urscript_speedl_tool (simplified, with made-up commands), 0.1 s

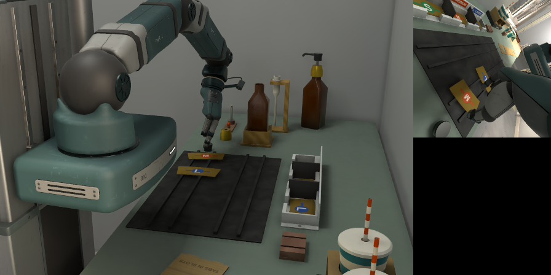R -2 464 1337, -25 96 8, 1 8 -100, 38, tips 15 11 124, 16 84 125, 7 43 74. Base. Camera 526, 0 33 95, 100 0 0

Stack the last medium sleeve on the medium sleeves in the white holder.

speedl(in_tool([0.009, 0.012, 0.078, -0.14, 0.44, 0.57]), a=5)
rq_move(155)
set_thumb([0.000, 0.000, 0.000])
set_index([0.000, 0.000, 0.000])
set_middle([0.000, 0.000, 0.000])
set_base([0.000, 0.000, 0.00])
